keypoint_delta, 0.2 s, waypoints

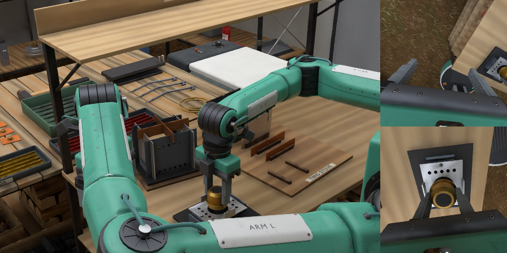R 49 740 1029, -1 100 0, 67 0 -74, 49. L -174 595 823, 0 100 0, 58 0 81, 110. Base. Camera 820, -1 47 88, 100 2 0

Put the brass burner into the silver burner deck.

R501506500506501494493501507 L500500500 B500500500
